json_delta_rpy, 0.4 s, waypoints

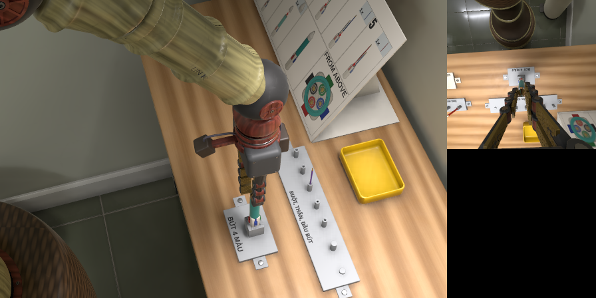R 463 220 155, 0 0 -100, -27 96 0, 16. Base. Camera 453 -320 1127, -4 54 -84, 100 2 -3

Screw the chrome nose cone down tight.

{"arm": {"position": {"x": 0.0, "y": -0.3, "z": -0.6}, "rotation": {"roll": 0.0, "pitch": -0.2, "yaw": -51.1}, "grip": 0.00}, "base": {"forward": 0.1, "left": 0.0, "turn_left": 0.0}}
